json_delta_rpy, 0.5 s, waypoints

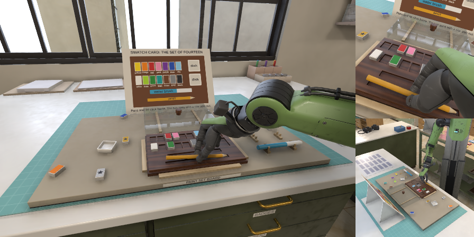R 395 -241 52, 22 30 -93, 77 -63 -2, 0, tips 15 36 124, 16 56 125, 7 45 63, -11 43 56. Camera 199 77 337, 58 -68 -44, -76 -65 1

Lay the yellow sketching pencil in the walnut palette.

{"arm": {"position": {"x": -0.1, "y": -0.2, "z": -0.3}, "rotation": {"roll": -0.1, "pitch": 0.0, "yaw": -0.1}, "grip": 0.05, "thumb": {"thumb_x": 0.2, "thumb_y": -4.7, "thumb_z": 0.1}, "index": {"index_x": -0.4, "index_y": 4.5, "index_z": 0.3}, "ring": {"ring_x": 0.0, "ring_y": 0.0, "ring_z": -0.1}}}
